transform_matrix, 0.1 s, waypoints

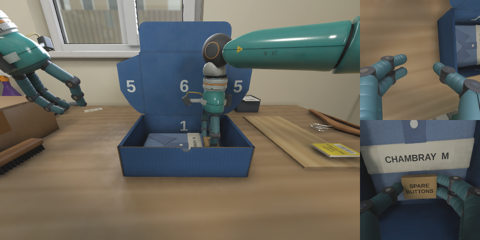R 561 -89 795, 0 0 -100, 100 -2 0, 51, tips 0 -35 146, 12 33 146, -12 33 146. L 524 263 915, 35 -29 -89, -15 -96 25, 41, tips 0 29 146, 12 -28 146, -12 -28 147. Base. Head 0 22. Camera 196 0 1005, 93 0 -38, 0 -100 0
right matrix: 0.022 1.000 -0.002 0.561 1.000 -0.022 -0.003 -0.089 -0.003 -0.002 -1.000 0.795; gripper: 0.051; thumb: 0.000 -0.035 0.146; index: 0.012 0.033 0.146; middle: -0.012 0.033 0.146
left matrix: 0.927 -0.146 0.345 0.524 -0.043 -0.956 -0.290 0.263 0.373 0.254 -0.892 0.915; gripper: 0.041; thumb: 0.000 0.029 0.146; index: 0.012 -0.028 0.146; middle: -0.012 -0.028 0.147
base: 0.000 0.000 0.000
head: 0.000 0.385

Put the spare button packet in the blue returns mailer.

right matrix: 0.023 1.000 -0.001 0.561 1.000 -0.023 -0.002 -0.089 -0.002 -0.001 -1.000 0.796; gripper: 0.060; thumb: 0.000 -0.040 0.146; index: 0.012 0.038 0.146; middle: -0.012 0.038 0.147
left matrix: 0.929 -0.146 0.340 0.524 -0.043 -0.956 -0.291 0.263 0.368 0.256 -0.894 0.914; thumb: 0.000 0.030 0.146; middle: -0.012 -0.028 0.146
head: 0.000 0.389
